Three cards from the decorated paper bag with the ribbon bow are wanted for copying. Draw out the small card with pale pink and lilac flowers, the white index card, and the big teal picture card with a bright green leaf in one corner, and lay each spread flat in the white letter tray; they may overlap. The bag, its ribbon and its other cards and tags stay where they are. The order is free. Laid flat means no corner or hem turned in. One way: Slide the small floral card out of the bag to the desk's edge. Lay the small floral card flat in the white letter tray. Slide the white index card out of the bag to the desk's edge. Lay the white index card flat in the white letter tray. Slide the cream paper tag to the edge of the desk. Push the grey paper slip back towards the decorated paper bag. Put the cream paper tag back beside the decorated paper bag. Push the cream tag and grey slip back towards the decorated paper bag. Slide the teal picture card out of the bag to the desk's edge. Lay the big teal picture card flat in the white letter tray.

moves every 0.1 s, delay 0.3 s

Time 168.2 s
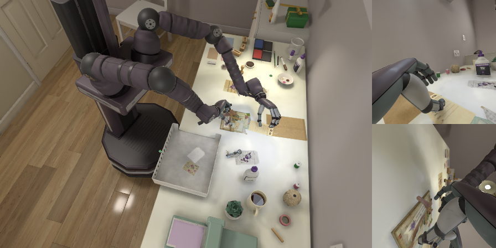C556 R560774446572569503496500600068t515484639i515600641m506535580r491532570l478531562e475657399 L608772428495560420442563551051t515491640i521425641m504425641r488425636l472423621e536704533

R500514501e505516504 L499510500
R499511500e503512502 L498510500
R499506500 L497506501
R498503500500500500500 L492502502500501500500
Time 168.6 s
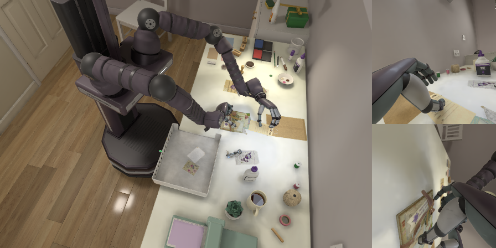C556 R563777446570569515479500598068t515484639i515600641m506535580r491532570l478531562e476663398 L608772428495560420442563551051t515491640i521425641m504425641r488425636l472423621e536705532

Rt501500500 L487501504500503500500
R499502500t502500500i502500500 L483500506500504500500
L481500507500504500500t499504500
Rt503500501i503500500 L480500507500504500500e499498514
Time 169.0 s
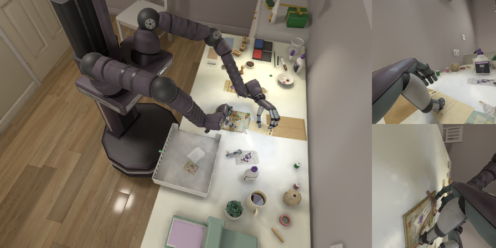C556 R563780446570569516477500597068t513484639i514600641m506535580r491532570l478531562e477666398 L607775428495560420442563552048t515488639i521425641m504425641r488425636l472423621e535707531

L481499506500504500500t499506501e499498513
Rt504500500i503501500 L486499505
Rt504500500 Lt499506501
Rt505500500 Lt499506500
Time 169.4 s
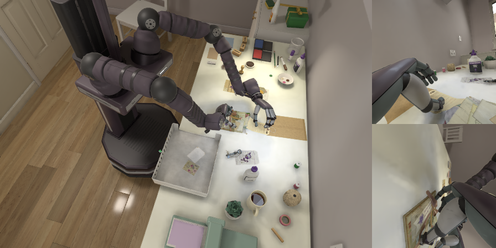C556 R563780446570569516477500597068t513484639i514599640m506535580r491532570l478531562e477666398 L601775431491560421444563554047t515487639i521425641m504425641r488425636l472423621e536705535

R498502500 Lt499507500
Lt499507500
Ri503501501 Lt499508500
Rt505499500 L502501499
